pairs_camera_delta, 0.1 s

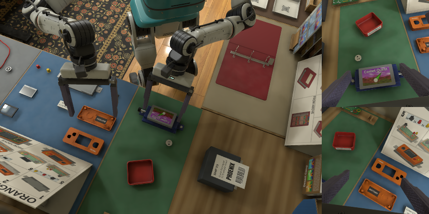R -218 17 732, -4 79 61, -100 -2 -5, 128. L 6 15 810, -23 78 58, -93 -35 11, 120. Camera 1661, 5 -40 -91

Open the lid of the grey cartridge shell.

R: position x=+0 y=+0 z=+0 rotation rx=-0.2 ry=-0.1 rz=+0.0 | L: position x=+0 y=+0 z=+2 rotation rx=+0.0 ry=-0.3 rz=+0.2
